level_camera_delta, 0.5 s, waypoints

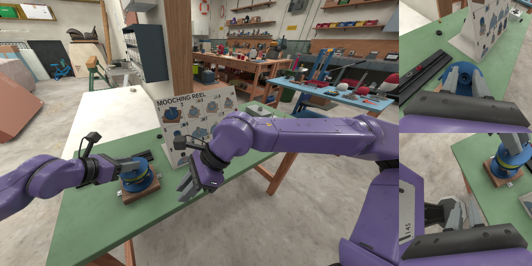R -43 333 193, -56 81 -15, -26 0 97, 18. L -242 364 323, 41 59 70, 87 -1 -50, 34. Base. Camera 495, 0 58 81, 100 0 0

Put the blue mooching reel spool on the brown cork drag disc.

R500500500 L500535499500500500491 B500500500
